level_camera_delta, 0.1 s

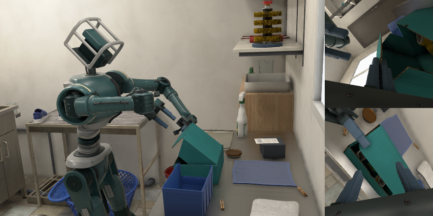R 6 482 1676, 74 67 -10, 53 -67 -52, 65. L 79 545 1720, -22 -5 -97, 71 68 -19, 3. Base. Camera 1598, -1 24 97, 100 6 0

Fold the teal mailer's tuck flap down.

R532483500478483515500 L499499500499500499501
